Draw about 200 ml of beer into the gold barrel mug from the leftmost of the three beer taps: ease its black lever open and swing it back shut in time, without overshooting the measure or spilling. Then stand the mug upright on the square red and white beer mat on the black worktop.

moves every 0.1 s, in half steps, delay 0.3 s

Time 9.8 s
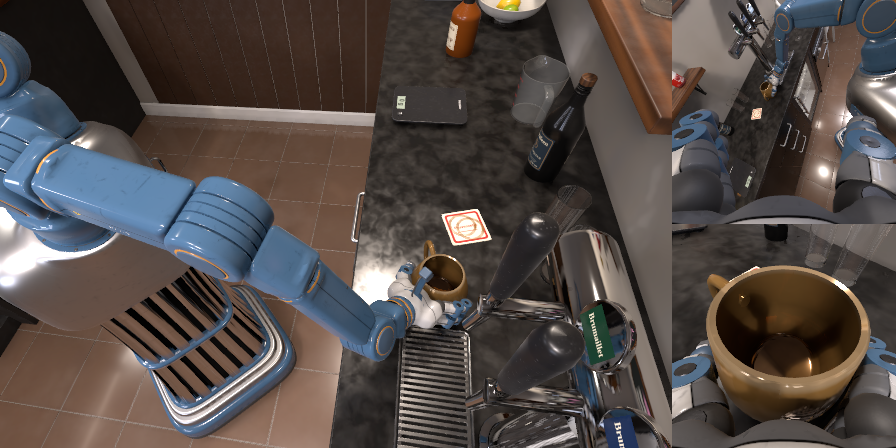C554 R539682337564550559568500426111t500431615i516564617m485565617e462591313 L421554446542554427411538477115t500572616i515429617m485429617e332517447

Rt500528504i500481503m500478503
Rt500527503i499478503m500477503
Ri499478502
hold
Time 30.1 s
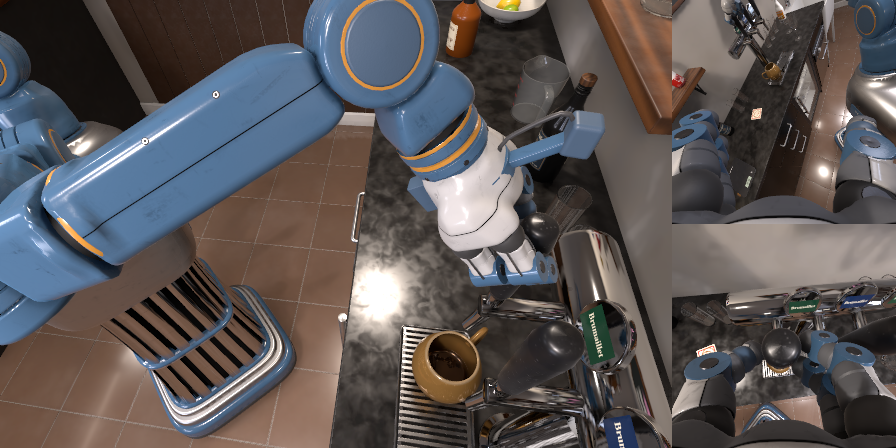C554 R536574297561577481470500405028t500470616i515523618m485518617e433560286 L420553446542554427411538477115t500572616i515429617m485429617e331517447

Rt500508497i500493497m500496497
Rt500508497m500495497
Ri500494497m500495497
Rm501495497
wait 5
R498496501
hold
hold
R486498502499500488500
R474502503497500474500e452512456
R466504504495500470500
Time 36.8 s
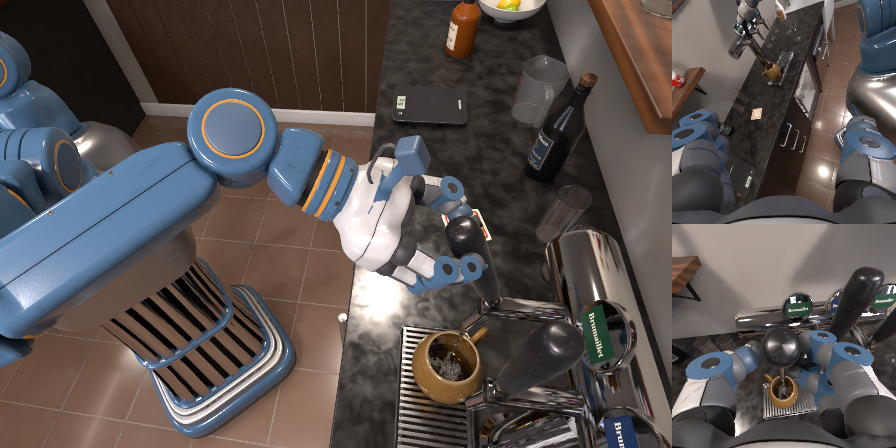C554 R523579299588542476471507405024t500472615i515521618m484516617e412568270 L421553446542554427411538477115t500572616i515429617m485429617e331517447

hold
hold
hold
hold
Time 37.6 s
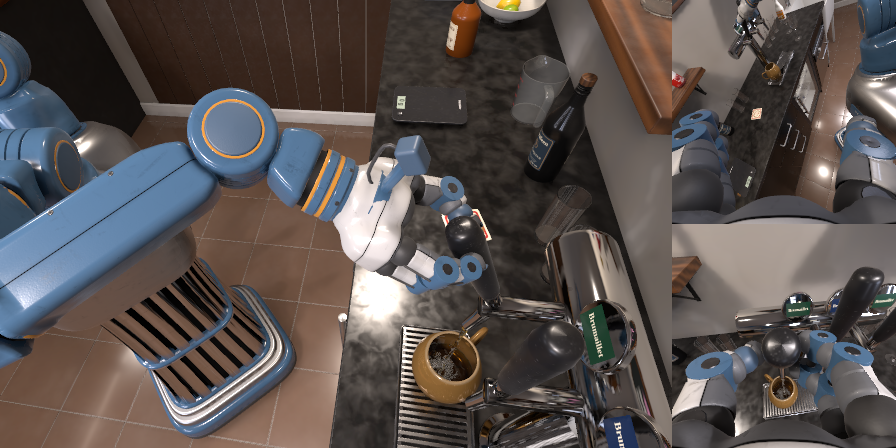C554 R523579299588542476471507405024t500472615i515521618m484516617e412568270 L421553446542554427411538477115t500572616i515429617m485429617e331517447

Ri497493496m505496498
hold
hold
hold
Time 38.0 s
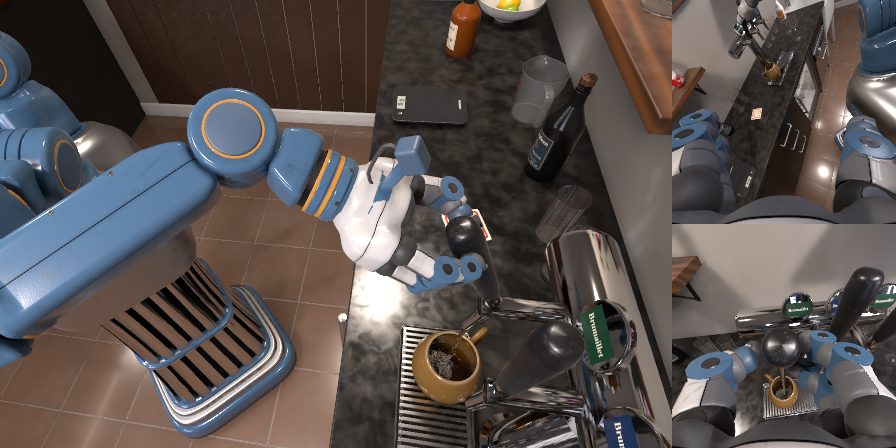C554 R523579299588542476471507405024t500472615i515521618m484516617e412568270 L421553446542554427411538477115t500572616i515429617m485429617e331517447

hold
hold
hold
hold
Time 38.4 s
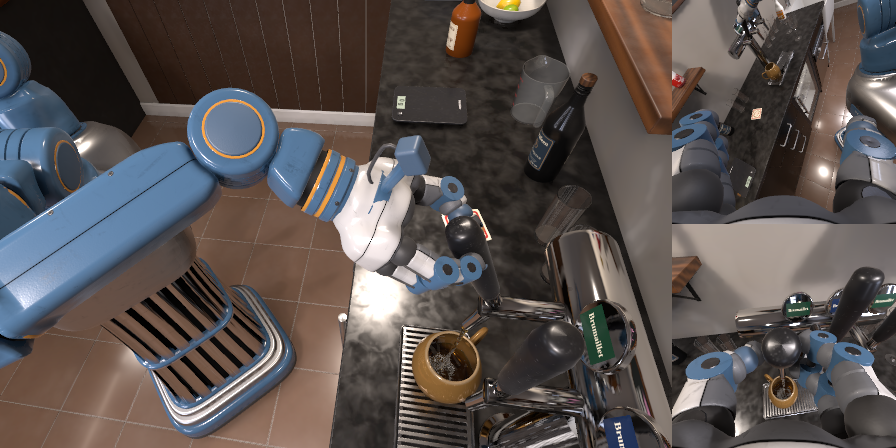C554 R524579299588542476471507405024t500472615i515521617m485516617e412568270 L421553446542554427411538477115t500572616i515429617m485429617e331517447

hold
hold
R504496499501500504500
R510492497501500510500
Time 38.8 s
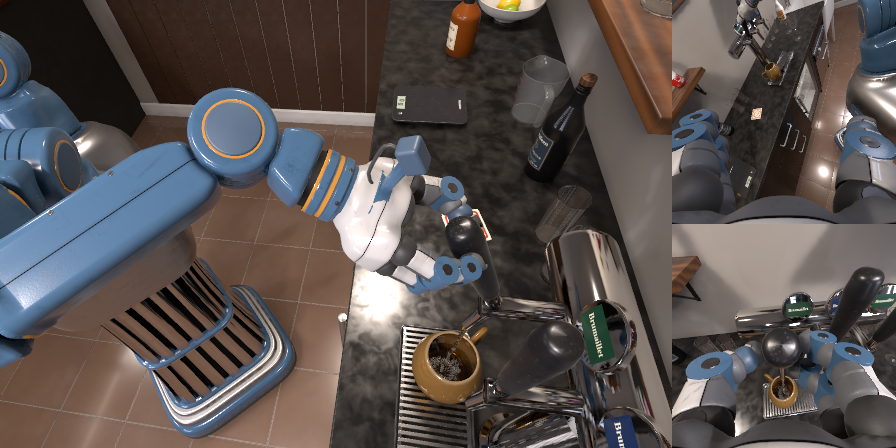C554 R524579299588542476471507405024t500472615i515521617m485516617e412568270 L421553446542554427411538477115t500572616i515429617m485429617e331517447

R520490496502500520500
R526486497504500528500
R530486495505500530500
R532488495505500530500
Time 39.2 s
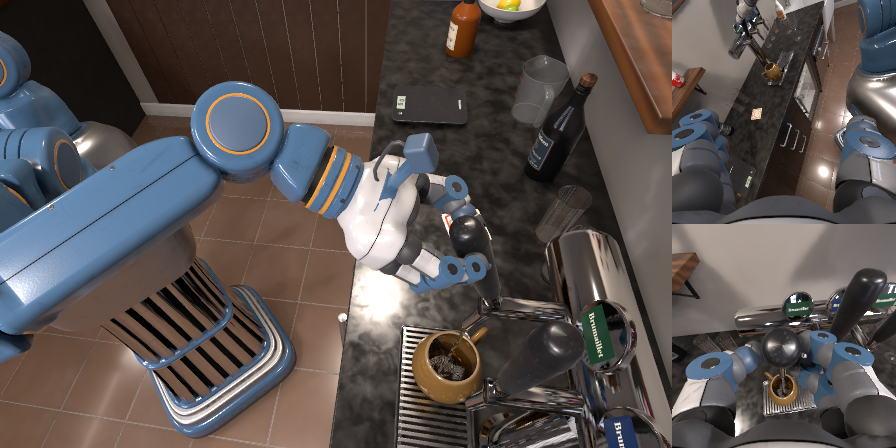C554 R525578298586545477471506405024t500472615i515521617m485516617e413567271 L420553446542554427411538477115t500572616i515429617m485429617e331517447

R532490495505500532500
R532492495505500530500
R526494497503500524500
R516496497503500516500
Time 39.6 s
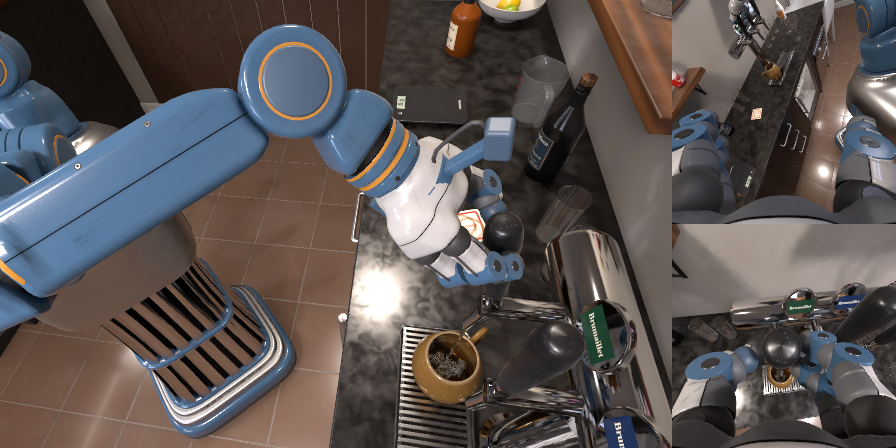C554 R532575297571567479469502405024t500472615i515521617m485516617e426559281 L420553446542554427411538477115t500572616i515429617m485429617e331517447

Ri498492496
R504498499500500500500t500508497i499491496m505494497
R504498499t500509496i499490495m504493496
Rt500510496
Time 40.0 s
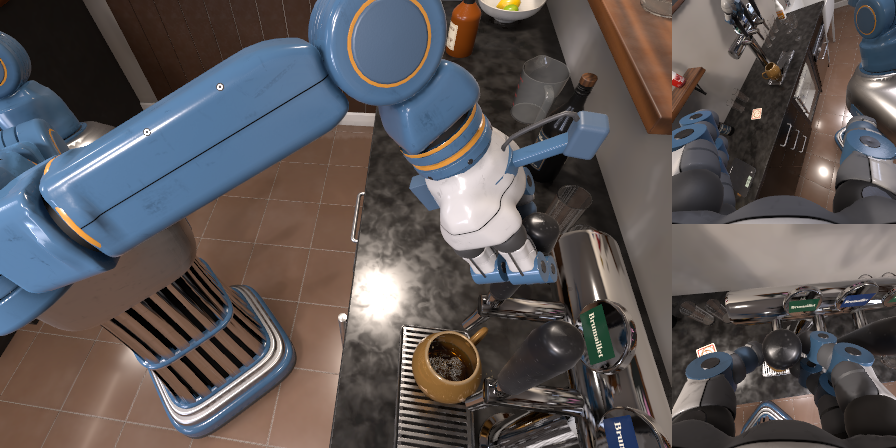C554 R537574297559579481470500405024t500472615i514521617m485516617e434558288 L420553446542554427411538477115t500572616i515429617m485429617e331517447

hold
hold
hold
hold
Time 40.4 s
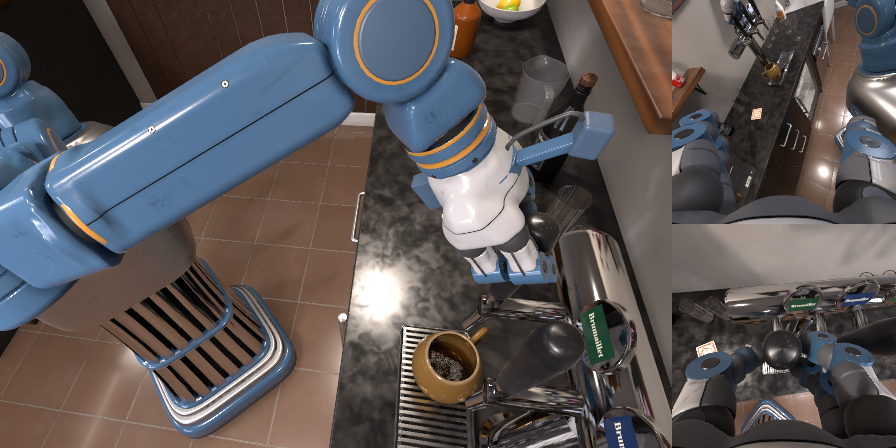C554 R537574297558579481470499405024t500472615i514521617m485516617e435558288 L420553446542554427411538477115t500572616i515429617m485429617e331517447

hold
hold
hold
hold
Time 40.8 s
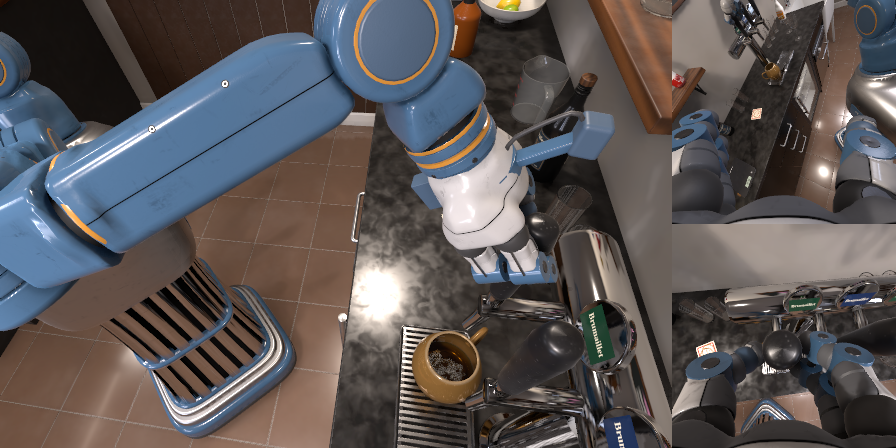C554 R537574297559579481470499405024t500472615i514521617m485516617e435558288 L420553446542554427411538477115t500572616i515429617m485429617e331517447

hold
hold
hold
Rt500505498i500495498m502496498
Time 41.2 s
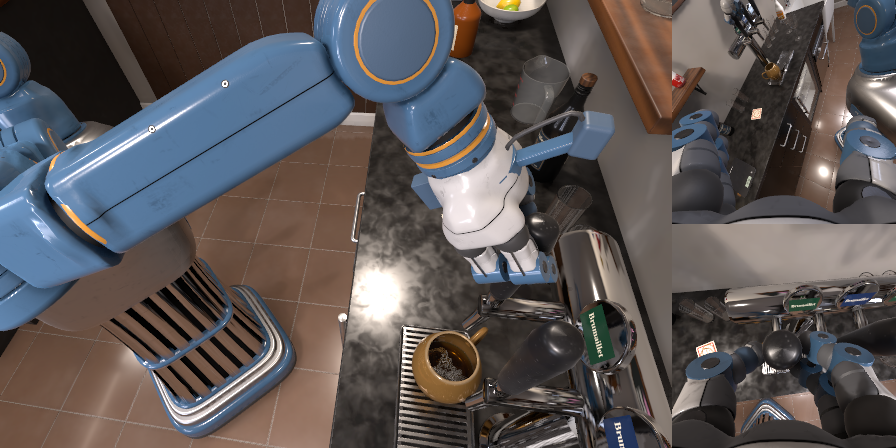C554 R537574297559579481470499405024t500472615i514521617m485516617e435558288 L420553446542554427411538477115t500572616i515429617m485429617e331517447

Rt500501500i500499500m500499500
Rt500499500i500501500m500501500
Rt500498500i500501500m501502500
Rt500498500i500502500m501503500
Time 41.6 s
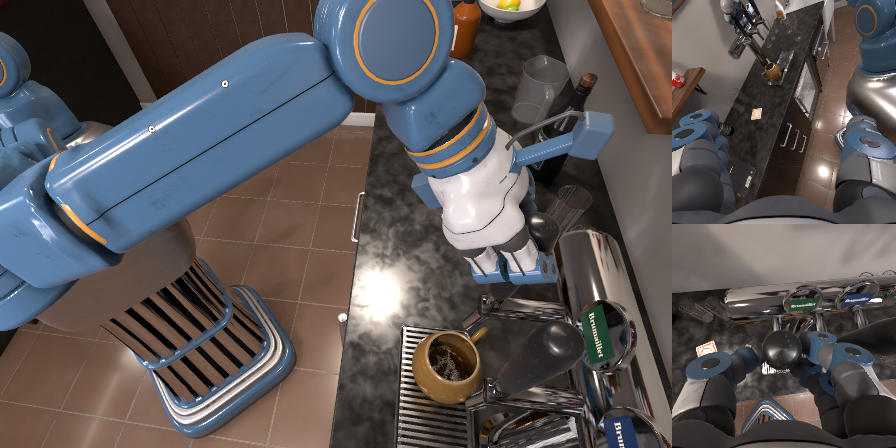C554 R537574297559579481470499405024t500472615i515521617m484516617e435558288 L420553446542554427411538477115t500572616i515429617m485429617e331517447

Rt500497500i500503500m502504500
Rt500491500i500511500m502515500
Rt500490500i501512500m502521499
Rt500493501m501517500
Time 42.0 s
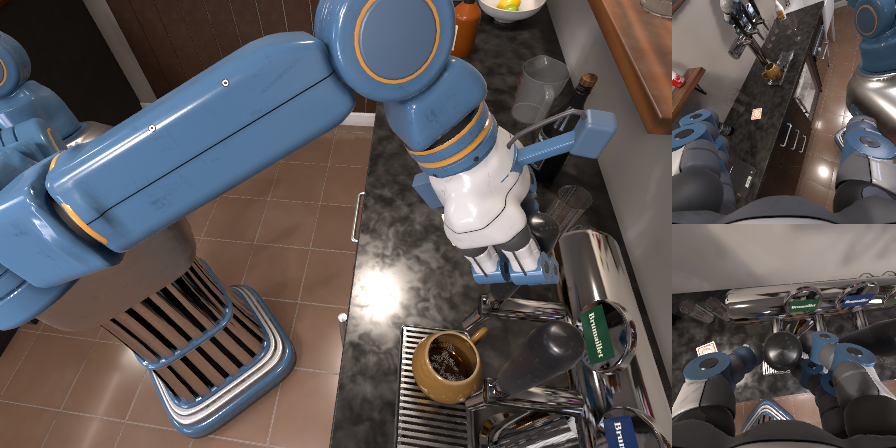C554 R537574297559578481470499405029t500470615i514523618m483518617e435558288 L420553446542554427411538477115t500572616i515429617m485429617e331517447

Rt500498500m500509500
Rt500501500
hold
R492492502
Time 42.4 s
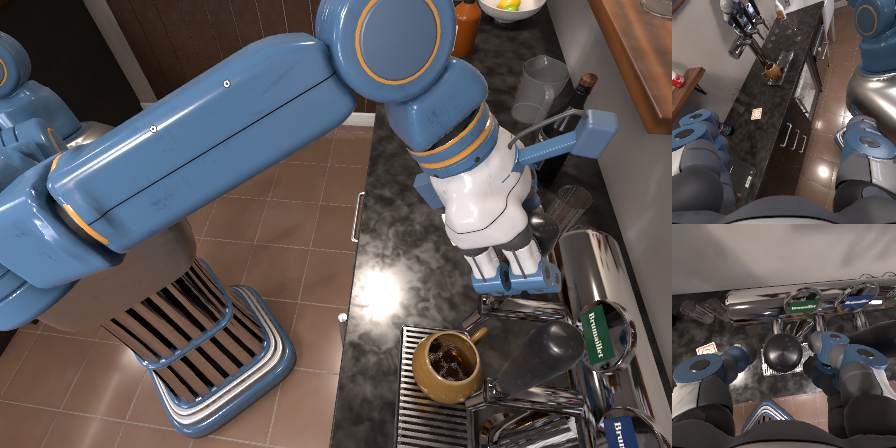C554 R537574297559578481470500405050t500461616i515533618m485535617e435558288 L421554446542554427411538477115t500572616i515429617m485429617e331517447

R481478506m500499500
R465458510499500498500
R450440515499500496500
R442434517
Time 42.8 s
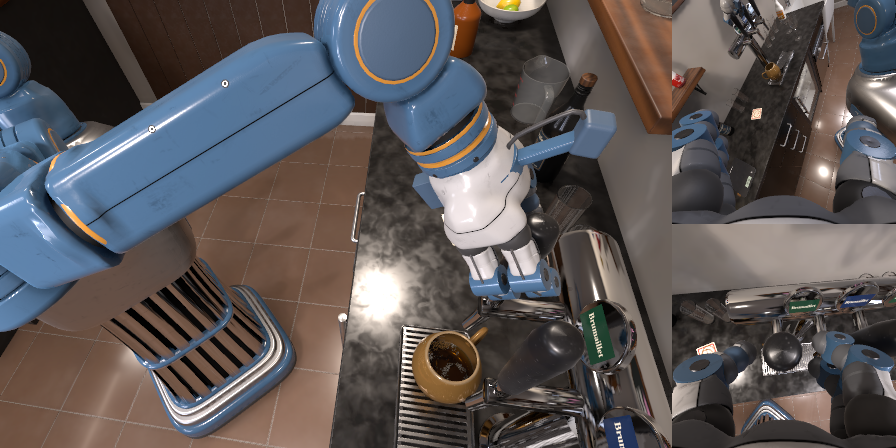C554 R537574297559578481470500405051t500462616i515535618m485536617e434557288 L421554446542554427411538477115t500572616i515429617m485429617e331517447

R444436516499500498500e467472495
R462454511e478484496
R485480504e490492501
hold
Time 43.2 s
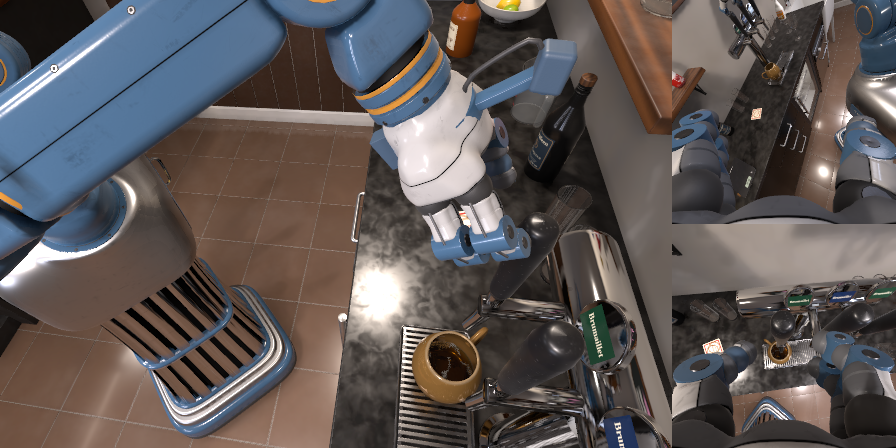C554 R525560301561577480470500405051t500462616i515535618m485535617e425549287 L420553446542554427411538477115t500572616i515429617m485429617e331517447

hold
hold
R490512501t500495500i500506500m500506500
R478528504t500489500i500512500m500512500
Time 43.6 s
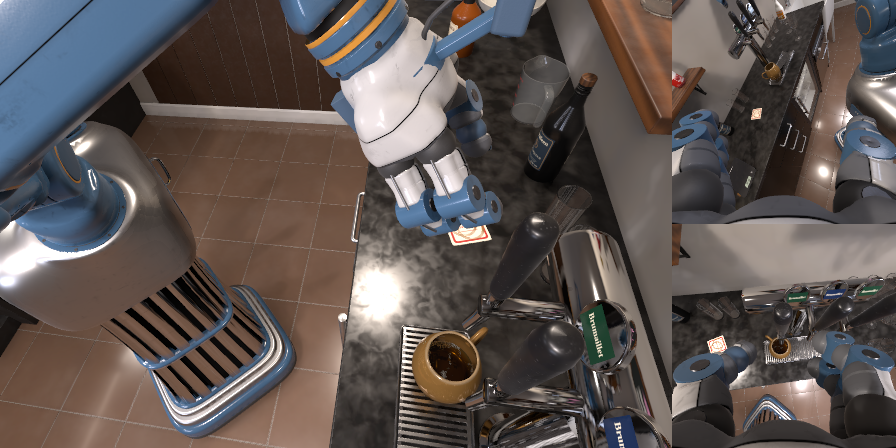C554 R522556302561577480470500405050t500462616i515535618m485535617e424548287 L421554446542554427410538477115t500572616i515429617m485429617e331517447

R467546510t500484500i500517500m500517500
R458562512t500481500i500519500m500519500
R454576513499500498500t500481500i500520499m500517500
R456586515t500481500i500519500m500520500
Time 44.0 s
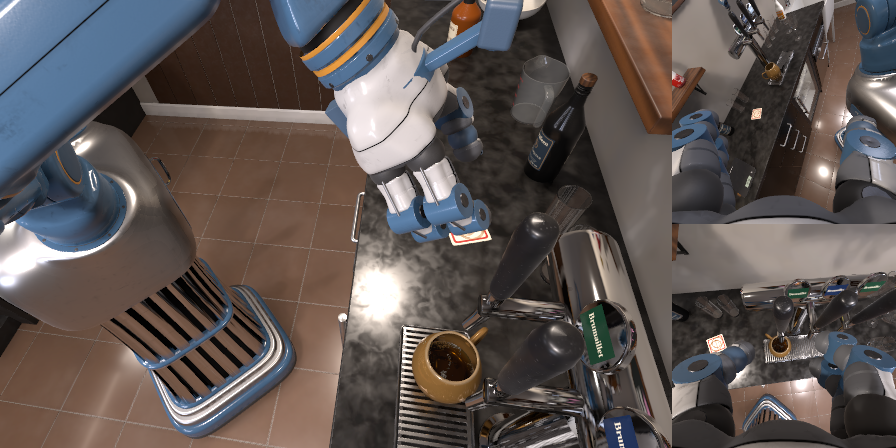C554 R520559302561577480470500405058t500459616i515539618m485539617e422549285 L421553446542554427411538477115t500572616i515429617m485429617e331517447

R462592513501500498500t500482497i500520496m500520497
R470596511499500496500t500483494i500518494m500520494
R479600508498500494500t500487493i500513494m500513494
R487600506498500492500e493546477
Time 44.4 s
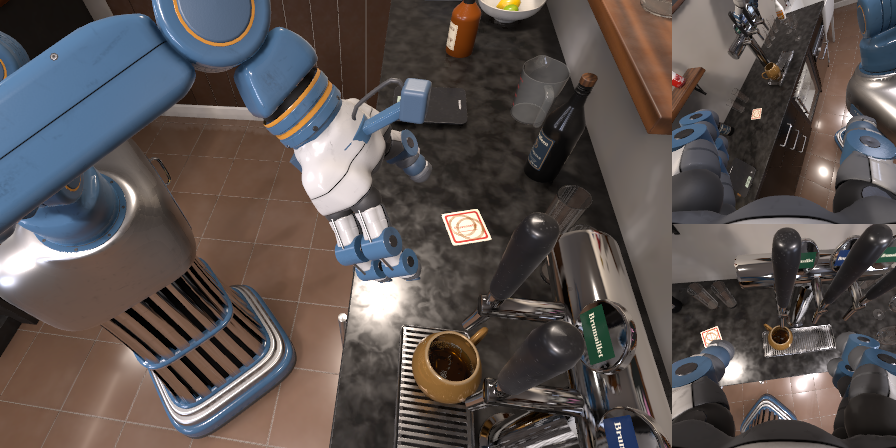C554 R510576305562576480470499405101t500437617i515561618m485560618e413555277 L420553446542554427410538477115t500572616i515429617m485429617e331517447

R495602504498500492500e503550480
R499602504498500492500e508552483
R501602504498500492500e510558485
R503602503497500490500e513562488
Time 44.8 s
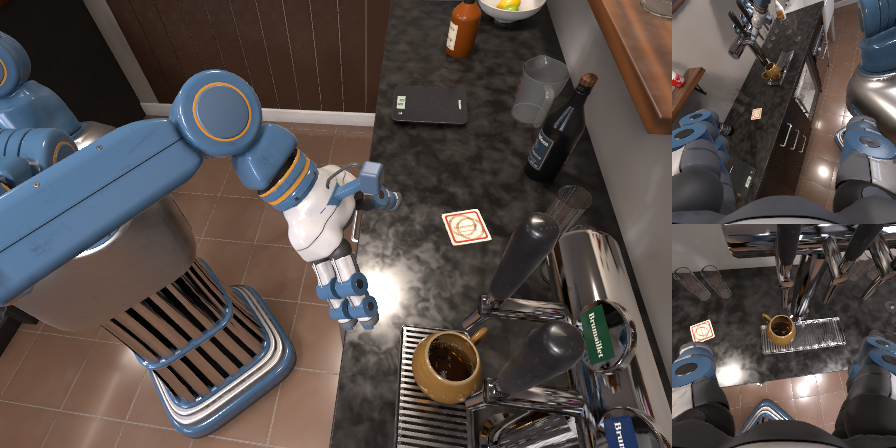C554 R505601307566572478469500405115t500420610i515579612m485579612e409566270 L420553446542554427411538477115t500572616i515429617m485429617e331517447

R502602501497500490500e511568488
R505600503497500490500e514578492
R512600499497500490500e516584497
R524598495497500488500e515588502 Le498502501
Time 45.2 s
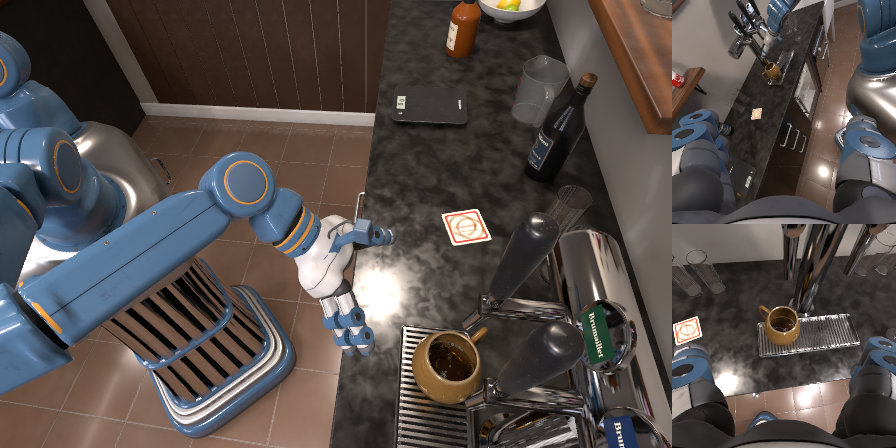C554 R506624308571567477469500405115t500419609i515580612m485580612e412580267 L420553446542554427411538477115t500572616i515429617m485429617e331517447

R535594490496500487500e517588510
R542586486494500485500e514586513
R544574485496500487500
R544560485497500488500
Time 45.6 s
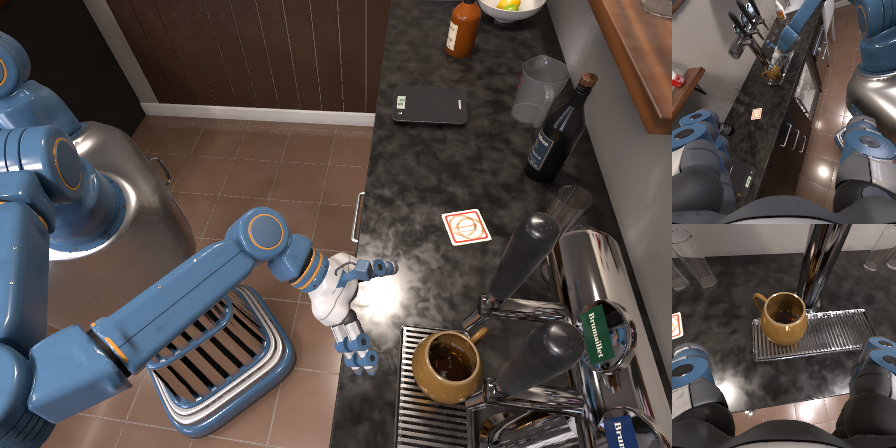C554 R510646308576560476469500405115t500419609i515580612m485580612e416599267 L420553446542554427411538477115t500572616i515429617m485429617e331517447

R536542487497500490500
R524526489498500492500
R510510493
R503500497
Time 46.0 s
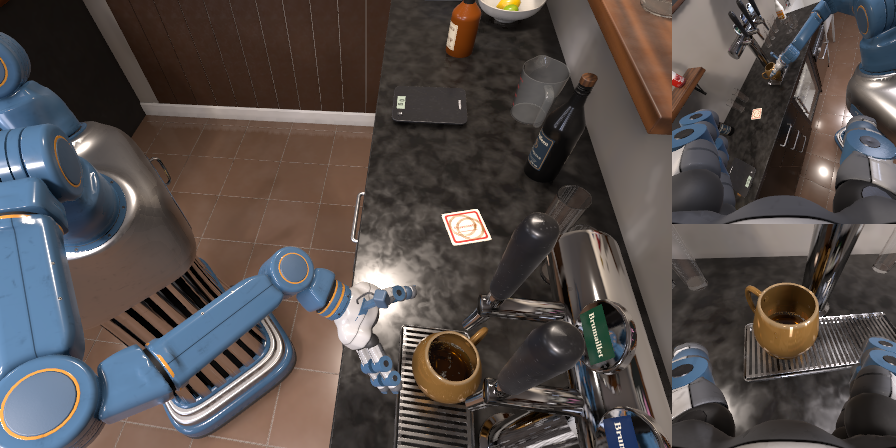C554 R519662305581552474469500405115t500419609i515580612m485580612e419613271 L421553446542554427411538477115t500572616i515429617m485429617e331517447

hold
hold
hold
hold
